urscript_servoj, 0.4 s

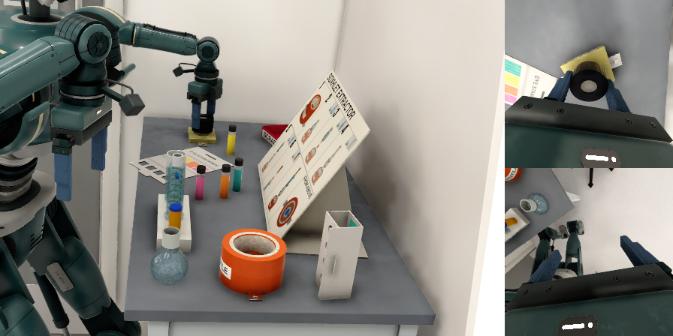R joints 123 83 -87 137 -59 111 -119, 249 -302 1107, -1 -1 -100, 0 -100 1, 110. L joints 99 118 -105 104 85 -84 148, 211 595 900, 0 -1 -100, 33 95 -1, 59. Torso joints 393. Base. Camera 639 -1169 1539, -14 91 -39, 98 19 10
servoj([2.1472, 1.4432, -1.5110, 2.3986, -1.0291, 1.9340, -2.0835]) # right
rq_move(0) # right
servoj([1.7260, 2.0587, -1.8396, 1.8220, 1.4755, -1.4596, 2.5870]) # left
rq_move(118) # left
set_torso([0.393])
set_base([0.000, 0.000, 0.0000])

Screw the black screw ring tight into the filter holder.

servoj([2.1464, 1.4449, -1.5116, 2.4004, -1.0308, 1.9330, -2.0841]) # right
servoj([1.7114, 2.0606, -1.8349, 1.8253, 1.4783, -1.4449, 2.0452]) # left
rq_move(139) # left
set_torso([0.394])
set_base([0.000, 0.000, 0.0001])
